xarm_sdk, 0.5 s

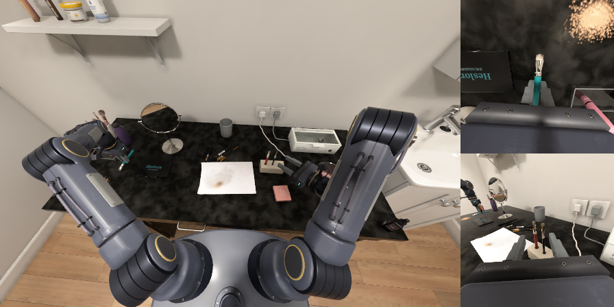R 443 -243 141, 74 66 -15, 67 -74 1, 49. L 522 560 44, 1 -2 -100, 17 99 -2, 13. Head 0 52. Camera 49 1 710, 62 0 -79, 0 -100 0
right.set_servo_cartesian([443.1, -243.5, 141.3, 176.3, -81.1, 45.6])
right.set_gripper_position(377)
left.set_servo_cartesian([521.7, 560.1, 44.2, -178.9, 0.7, 170.4])
left.set_gripper_position(99)
head.move(0.0, 51.9)

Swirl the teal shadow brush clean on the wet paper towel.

right.set_servo_cartesian([427.7, -131.7, 176.3, 176.6, -67.3, 54.3])
right.set_gripper_position(768)
left.set_servo_cartesian([507.5, 436.7, 80.0, -171.4, 10.5, 160.1])
left.set_gripper_position(0)
